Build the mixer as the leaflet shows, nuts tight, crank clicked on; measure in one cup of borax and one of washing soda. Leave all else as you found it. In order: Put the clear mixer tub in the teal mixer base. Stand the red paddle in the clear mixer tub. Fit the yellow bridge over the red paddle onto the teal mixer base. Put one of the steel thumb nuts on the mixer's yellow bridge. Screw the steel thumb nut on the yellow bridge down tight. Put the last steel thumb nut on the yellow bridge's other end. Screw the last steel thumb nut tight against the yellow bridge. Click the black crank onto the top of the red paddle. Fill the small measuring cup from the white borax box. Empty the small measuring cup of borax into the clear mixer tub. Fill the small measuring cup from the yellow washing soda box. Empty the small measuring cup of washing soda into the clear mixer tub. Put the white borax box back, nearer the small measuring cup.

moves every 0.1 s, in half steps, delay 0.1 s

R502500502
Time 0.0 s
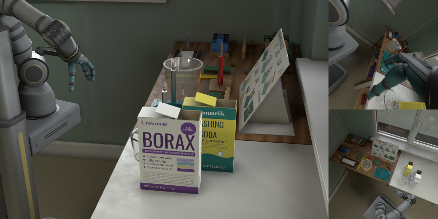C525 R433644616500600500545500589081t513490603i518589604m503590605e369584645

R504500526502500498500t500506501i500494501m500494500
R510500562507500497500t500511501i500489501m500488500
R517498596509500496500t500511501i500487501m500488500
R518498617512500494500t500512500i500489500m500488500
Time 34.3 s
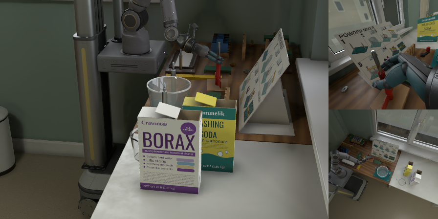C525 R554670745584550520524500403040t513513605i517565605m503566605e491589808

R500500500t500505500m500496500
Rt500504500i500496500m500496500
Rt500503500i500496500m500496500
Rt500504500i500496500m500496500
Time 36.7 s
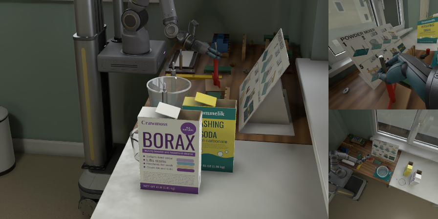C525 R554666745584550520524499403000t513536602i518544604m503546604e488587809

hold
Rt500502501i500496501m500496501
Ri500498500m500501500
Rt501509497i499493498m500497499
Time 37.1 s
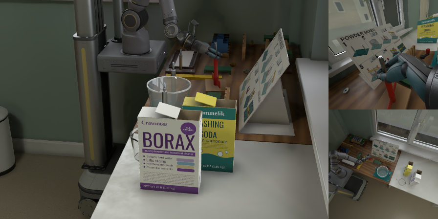C525 R554666745584550520524500403000t512534605i518543606m503544605e488587809

Rt502518492i498487495m500494497
hold
Rt502509497i500492497m500497499
R500506498
R500516498
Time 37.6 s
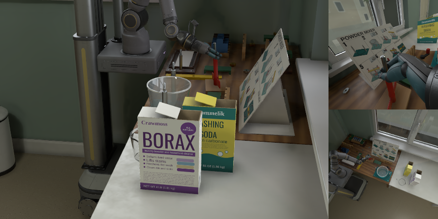C525 R554666745584550520524500403000t511537604i516543606m503542605e488587809

R500522500i500492497m501497499
R500520500
R500514500
Rt501512495i499490496m500497498
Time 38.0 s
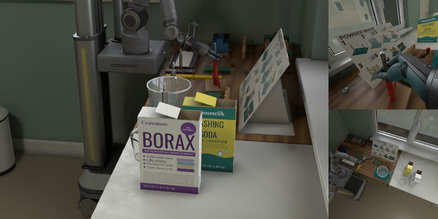C525 R554669745584549520524499403000t513537604i518543606m504541605e490589808

R500506498t501515494i499488495m500496498
Rt502517492i499486494m500495497
Rt502519491i498485493
Rt503521490i498484493m501494497
Rt504522489i499483492
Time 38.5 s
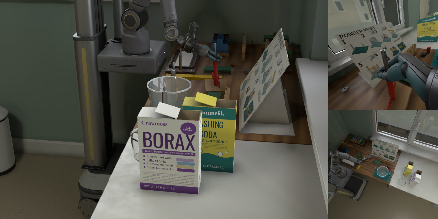C525 R554669745584550520524499403000t512538604i518542605m503540604e491589808

R500500498
Rt503522489m501494497
hold
hold
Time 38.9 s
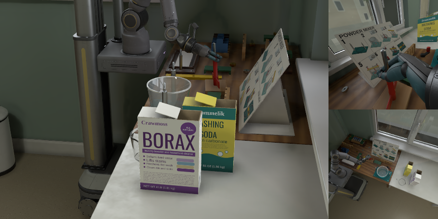C525 R554669745584550521524500403000t512538604i518541605m505540604e491589808

hold
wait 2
Ri498485492m498495497
Rt501515492i499490495m498497498
Rt500503498i501498499m499500500
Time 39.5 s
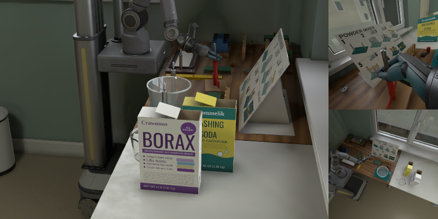C525 R554669745584550520524500403000t512538603i518541605m504540604e491589808

Rt500496500i501503501m501502501
Rt499495500i499505502m501503501
Rt499495500i500504501m501503500
Rt499491500i500508500m500508500
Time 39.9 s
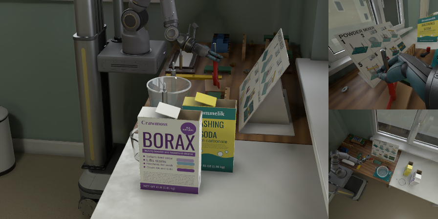C525 R554669745584550520524500403000t513536603i520544606m504541605e491589808

Rt499486501i500512500m500514501
Rt500482501i500519500m499518501
Rt500483501i499517500m499518501
Rt500489500i498510499m499511500
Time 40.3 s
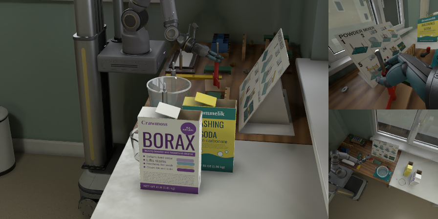C525 R554669745584550520524500403021t511523604i520556607m504555606e491589808

hold
Rt501499500
hold
Ri500499500
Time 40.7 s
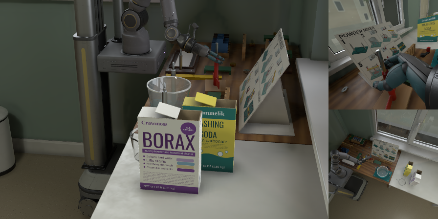C525 R554669745584550520524500403041t512512604i518566606m503566606e491589808

R494496499
R465480492
R440466484
R436464483
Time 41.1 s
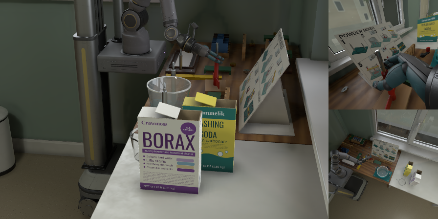C525 R553669745584550520524500403041t512513604i518565606m503566606e490588808

R454474487
hold
hold
R498498500
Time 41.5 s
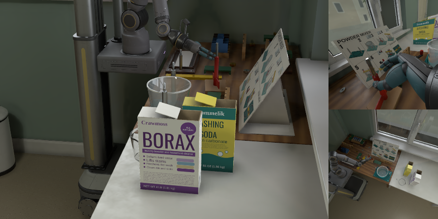C525 R545664742584550520524499403041t512513604i518565606m503566606e483586809

hold
R500500500
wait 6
R520516501
R536530502
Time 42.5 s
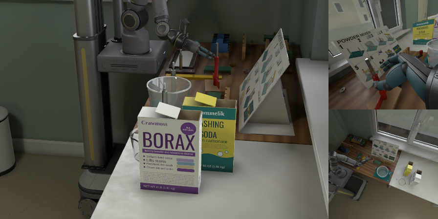C525 R545664742584550520524500403041t512513604i518565606m503566606e483586809

R544536504
R540532505
R524520503
hold
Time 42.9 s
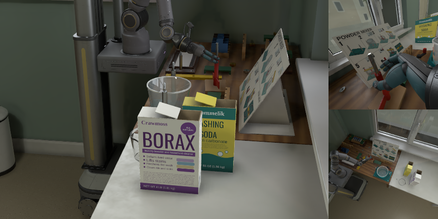C525 R551669743584550521524500403041t512513604i518565606m503566606e490589807

hold
hold
hold
Rt500505500i500494499m500494499
hold
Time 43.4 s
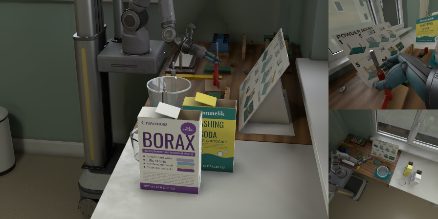C525 R552670743584550520524500403038t512513604i518564606m503565606e490589807

Ri500494500m500494500
Rt500504500i500496500m500495500
Ri500496500m500495500
Rt500503500i500495500m500495500
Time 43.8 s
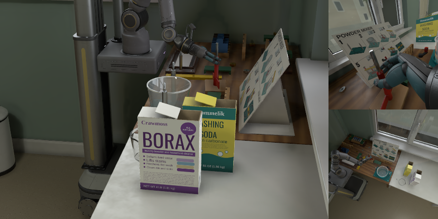C525 R552670743584550520524500403027t512518604i518558605m503558605e490589807

Rt500503500i500496500m500495500
Rt500504500i500496500m500495500
Rt500504500i500495500m500495500
Rt500504500i500495500m500495500
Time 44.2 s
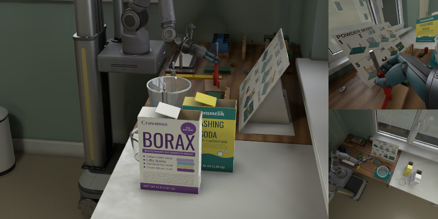C525 R552670743584550520524500403017t513522604i518552605m503551605e490589807

Rt500504500i500495500m500497500
Rt500499500i500495500m500500499
Rt500502500i500499500m500498499
Rt501511497i499495497m500495498
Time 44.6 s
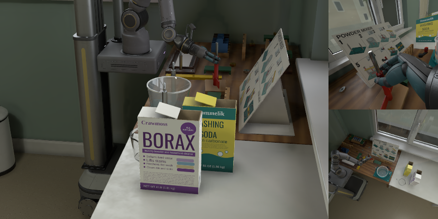C525 R552670743584550520524500403015t513522605i518548606m503550605e490589807

Rt502521493i499490495m500492497
Rt503525490i499486493m501491496
R500494500t502523491i499487494
R500482500m501490496
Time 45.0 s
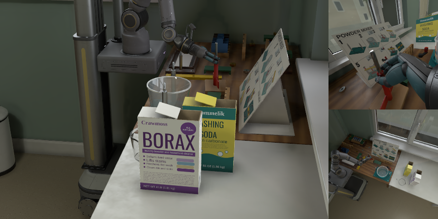C525 R551670743584550520524500403010t513526604i518547604m504550605e490589807

R500476500
R502478498
R502486498
R502492498
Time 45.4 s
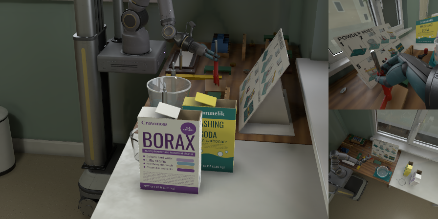C525 R551667743584550520524500403010t513526604i518547604m504550605e488588808

hold
hold
hold
R500480500
R500458498
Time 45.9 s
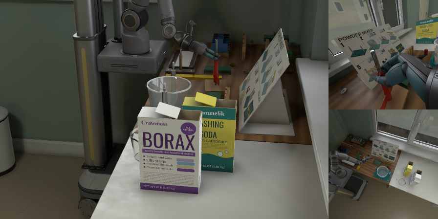C525 R552666743584550520524500403010t513526604i518547604m504550605e487587808

R498428481500502500500
R493412457
R484410425500506500500
R476418398500508500500
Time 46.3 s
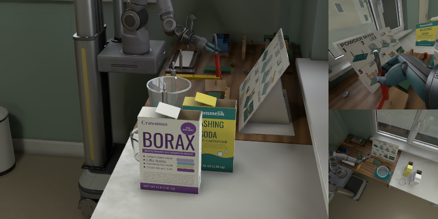C525 R551658741584550520523500403010t513526604i518547604m504550606e482585810

R463424385500512500500
R451426384500512500500
R435424391500514502500
R425422399500516502500
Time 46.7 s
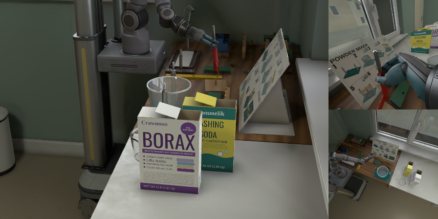C525 R545644723585550515518500402010t513526604i518547604m504550606e481586807

R417422405500516502500
R414420409498518500500
R412420410498518500500i499488495m500489495
R412420410498518500500
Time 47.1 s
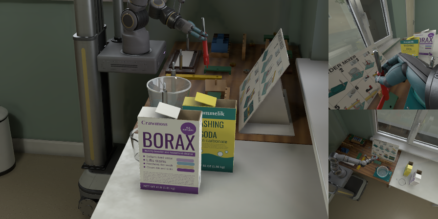C525 R534634709586550509511500401010t513526604i518547604m504550606e481586804

R412418410500516500500
R411420412500516500500
R411420412500516500500
R413426413498518502500
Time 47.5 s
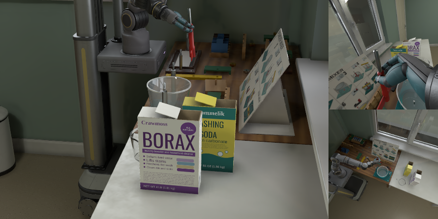C525 R519620693586550501501499400010t513526604i517547605m503549606e481590796

R415454413498520502500
R420492420498520502500
R442550442500518500500
R465594465500514500500e510522474
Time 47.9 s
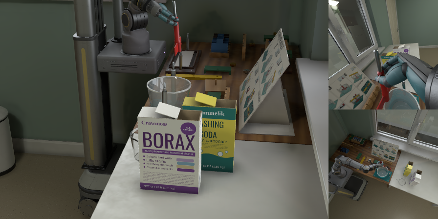C525 R505613680585551492491499400010t513526604i517547605m503549606e480595786

R487624485500510500500
R497632495498508500500
R500626500500506500500
R500618502t501521492m501489494
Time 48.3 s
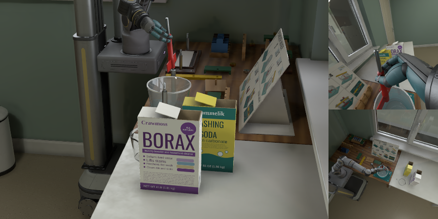C525 R503628677585551487486499401010t513526604i517547605m503549606e482597785

R500608502
R502604502
R502598500
R500592500
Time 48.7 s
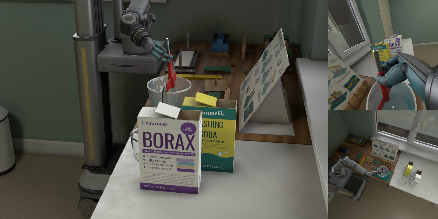C525 R502646677585551486484499401010t513526604i517547605m504549605e483600781

R502568500
R500544500
hold
R502508502
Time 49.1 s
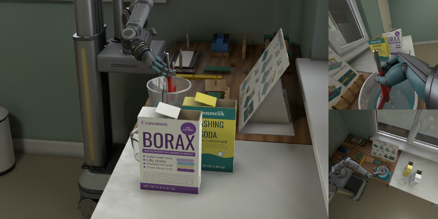C525 R502659677585551486484499401010t513526604i517547605m504549605e484604777

hold
hold
hold
Rt500521492
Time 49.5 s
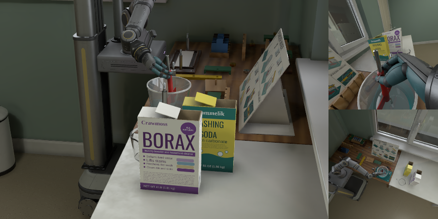C525 R502660677585551486484499401010t513526604i517547605m504549605e484604778

hold
hold
R500500498499500506500
R501504496498500510500
